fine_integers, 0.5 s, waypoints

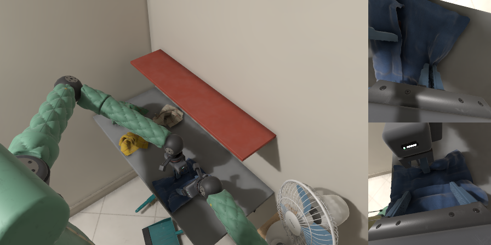R 614 221 43, -4 67 -74, 100 6 0, 99. L 608 302 25, 1 -9 -100, -6 99 -9, 7. Base. Camera 208 -330 1164, 39 57 -72, 82 -57 0
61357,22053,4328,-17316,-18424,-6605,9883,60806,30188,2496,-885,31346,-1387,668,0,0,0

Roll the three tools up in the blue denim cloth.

61334,22522,2846,-17319,-18423,-6618,9883,60825,29424,4274,-880,31108,-3838,493,-2,5,1
